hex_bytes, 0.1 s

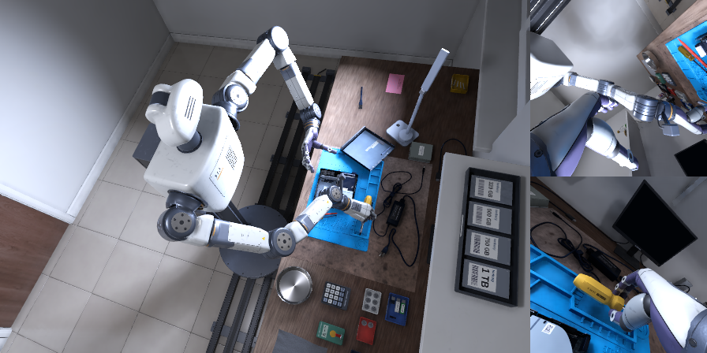R 184 1377 458, 20 98 -7, 93 -21 -31, 23, tips 15 28 124, 23 65 125, 6 66 125, -10 42 56, -22 42 51. L 26 1155 620, 61 2 -80, 80 -2 61, 96, tips 15 12 123, 21 -106 124, 4 -106 125, -13 -107 122, -28 -104 102. Base. Camera 2179, -16 89 44, 98 18 0

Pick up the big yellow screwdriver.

80F79E7498A2842800EAB8008008008008008008008008008008008008008008007E77508EF7FF839838000800800800800800800800800800800800800800800800800800800
